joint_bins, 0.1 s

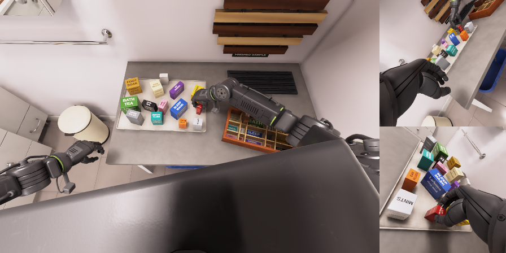R joints 24 35 -48 86 55 -45 -22, 493 -136 61, 0 0 -100, 63 78 0, 17, tips 12 23 104, 20 52 105, 5 54 105, -8 34 55, -18 33 49. L joints 4 88 -58 125 2 -12 57, 323 284 140, 8 -6 -99, -78 61 -10, 12, tips 13 -26 105, 20 -52 105, 6 -51 105, -9 -34 56, -18 -33 50. Torso joints 881. Base. Head -12 66. Camera 111 -11 728, 40 -8 -91, -20 -98 0

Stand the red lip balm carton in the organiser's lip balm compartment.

128 131 129 134 127 124 132 4 128 128 128 128 127 128 128 128 128 128 128 127 128 128 127 128 128 128 128 128 128 128 38 128 128 128 128 128 128 128 128 128 128 128 128 128 128 128 128 128 128 128 128 128
